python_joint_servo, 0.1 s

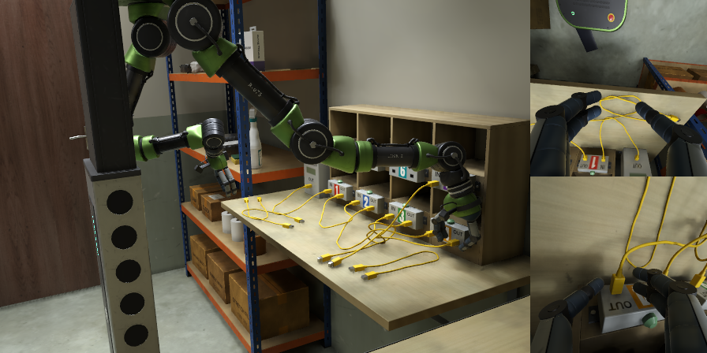R joints 22 36 50 -15 -65 -120, 674 -435 925, 10 31 -94, -28 92 28, 39, tips 0 -29 146, 12 27 147, -12 27 147. L joints -27 -35 135 -43 -104 -66, 285 217 977, 27 0 -96, 0 100 0, 46, tips 0 32 145, 12 -32 146, -12 -31 146. Torso joints 755. Base. Camera -246 -1295 1402, 40 89 -23, 91 -42 -5
right.servo_j([0.378, 0.631, 0.880, -0.259, -1.136, -2.086])
right.gripper.move(0.039)
right.move_thumb(0.000, -0.029, 0.146)
right.move_index(0.012, 0.027, 0.147)
right.move_middle(-0.012, 0.027, 0.147)
left.servo_j([-0.480, -0.608, 2.363, -0.758, -1.820, -1.156])
left.gripper.move(0.046)
left.move_thumb(0.000, 0.032, 0.145)
left.move_index(0.012, -0.032, 0.146)
left.move_middle(-0.012, -0.031, 0.146)
torso.move(0.755)
base.move(0.000, 0.000, 0.000)

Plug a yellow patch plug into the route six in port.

right.servo_j([0.383, 0.590, 0.977, -0.257, -1.196, -2.090])
right.gripper.move(0.047)
right.move_thumb(0.000, -0.032, 0.146)
right.move_index(0.012, 0.032, 0.147)
right.move_middle(-0.012, 0.031, 0.147)
left.servo_j([-0.483, -0.611, 2.364, -0.758, -1.821, -1.154])
left.gripper.move(0.047)
left.move_thumb(0.000, 0.033, 0.145)
